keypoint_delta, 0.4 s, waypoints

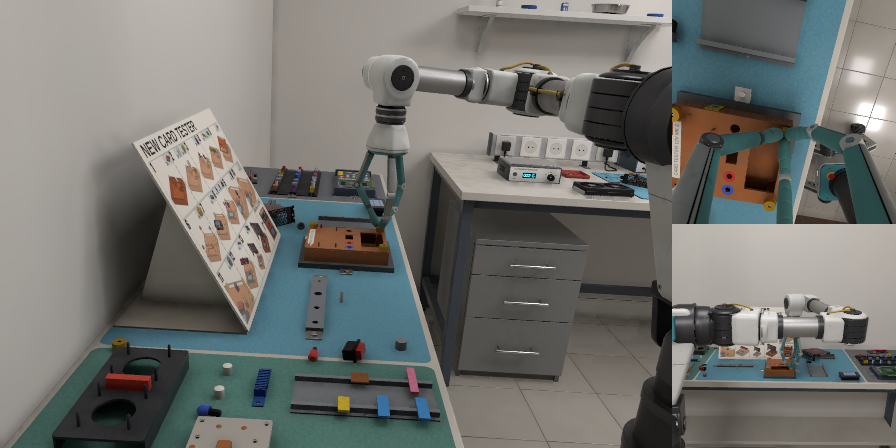R 112 339 1085, -1 100 0, 94 1 -34, 3, tips 0 -8 200, 7 4 200, -6 5 200. Base. Camera 398, 2 31 95, 100 -6 0

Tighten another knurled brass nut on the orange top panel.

R500505501518501519485500479t500500500i502504501m496500501
